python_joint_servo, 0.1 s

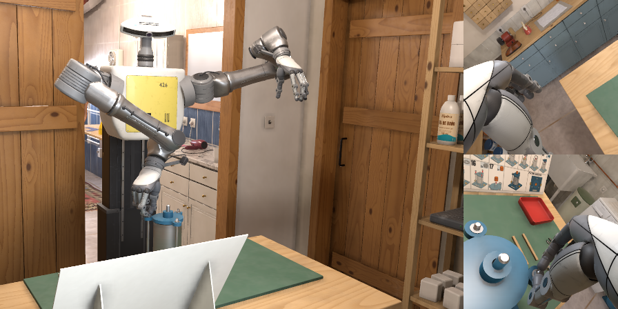R joints 87 45 -105 111 -120 89 -34, 521 -196 184, 0 0 -100, 57 -82 0, 0, tips 18 39 122, 19 63 123, 7 49 68, -11 47 60. L joints 70 97 -40 136 87 -80 61, 521 341 553, 0 0 -100, -100 0 0, 104, tips 9 10 133, 25 -112 135, 7 -113 135, -11 -113 131. Torso joints 928. Base. Camera 1878 -829 626, -81 56 -16, 56 83 4
right.servo_j([1.516, 0.790, -1.825, 1.942, -2.095, 1.545, -0.599])
right.gripper.move(0.000)
right.move_thumb(0.018, 0.039, 0.122)
right.move_index(0.019, 0.063, 0.123)
right.move_middle(0.007, 0.049, 0.068)
right.move_ring(-0.011, 0.047, 0.060)
left.servo_j([1.220, 1.697, -0.703, 2.370, 1.513, -1.391, 1.072])
left.gripper.move(0.104)
left.move_thumb(0.009, 0.010, 0.133)
left.move_index(0.025, -0.112, 0.135)
left.move_middle(0.007, -0.113, 0.135)
left.move_ring(-0.011, -0.113, 0.131)
torso.move(0.928)
base.move(0.000, 0.000, 0.000)

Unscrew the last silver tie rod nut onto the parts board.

right.servo_j([1.564, 0.884, -1.916, 2.093, -2.355, 1.321, -0.892])
right.move_thumb(0.018, 0.046, 0.120)
right.move_index(0.020, 0.056, 0.120)
left.servo_j([1.220, 1.694, -0.704, 2.368, 1.512, -1.392, 1.072])
